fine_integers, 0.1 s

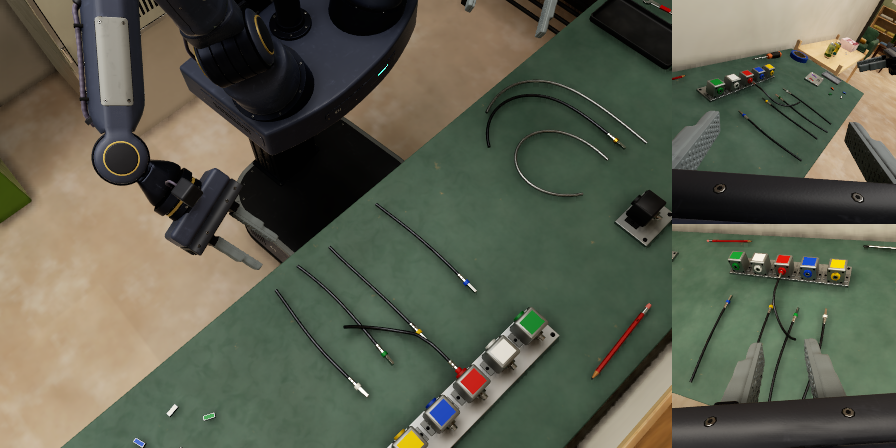R 367 -434 1096, 74 25 -62, 25 -96 -9, 35. L 398 93 1149, 39 -89 -25, -85 -45 26, 110. Camera 696 -573 1859, -33 28 -90, 74 68 -5
36684,-43445,109615,-26554,-2821,-12644,3501,39795,9306,114879,18051,-8478,11725,11000

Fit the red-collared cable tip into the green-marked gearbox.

40272,-42647,105565,-27879,-1699,-11159,3501,39780,9319,114887,18039,-8483,11732,11000
